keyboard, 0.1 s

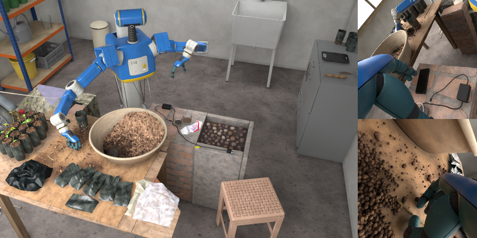R -662 1438 1440, -11 97 -21, 89 0 -45, 8, tips 17 30 106, 18 64 107, 6 44 74. L 5 1201 1987, 0 100 0, 79 0 61, 96, tips 15 12 123, 21 -106 124, 4 -106 125. Base. Camera 2137, 0 63 77, 100 0 0

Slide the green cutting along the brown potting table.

R> d2 w4 x1 thumb 0 0 1
